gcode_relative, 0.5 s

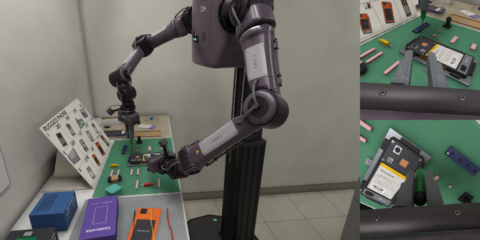R 410 -172 115, 0 0 -100, 47 -88 1, 14. L 354 6 90, 31 -93 -21, -95 -31 0, 20. Base. Camera 504 862 562, -30 -89 -34, -95 32 0

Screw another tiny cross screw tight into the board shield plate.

T1 G91 G1 X-4.2 Y2.1 Z1.3 A-0.1 B0.0 C55.1 S0.0
